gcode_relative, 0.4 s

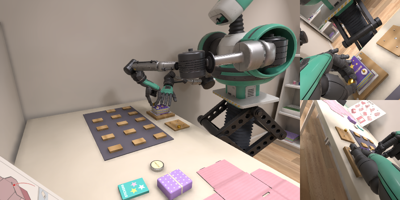R 338 -135 1, 10 27 -96, 32 90 29, 29, tips 55 104 74, 27 141 100, 4 154 102, -17 145 97, -40 124 84. L 444 -47 62, -1 -1 -100, 99 13 -2, 5, tips 15 -38 124, 24 -57 125, 6 -59 125, -10 -43 56, -22 -42 51. Base. Camera 578 820 362, -13 -94 -31, -99 14 -1

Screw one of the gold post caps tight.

T1 G91 G1 X0.0 Y0.0 Z0.0 A0.0 B0.0 C0.0 S13.3
T1 M100 (middle) -0.6 0.6 -1.0
T2 G91 G1 X-0.3 Y-1.0 Z0.0 A0.2 B0.0 C-36.6 S0.0
